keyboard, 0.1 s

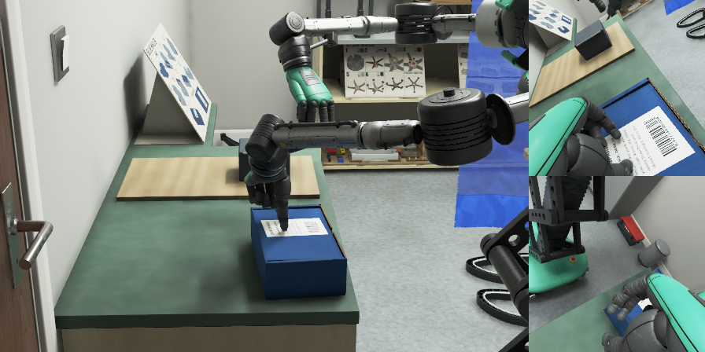R 99 493 1580, -6 99 8, 51 10 -85, 22, tips 15 28 124, 24 65 125, 6 65 125, -10 40 66, -22 40 59. L 29 595 1376, 14 99 1, 13 -1 -99, 17, tips 15 -24 124, 15 -69 125, 7 -44 74, -10 -40 66, -21 -39 59. Base. Camera 682, 0 35 94, 100 1 0

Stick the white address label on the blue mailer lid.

R> x1 L> d8 r1 w1 x1
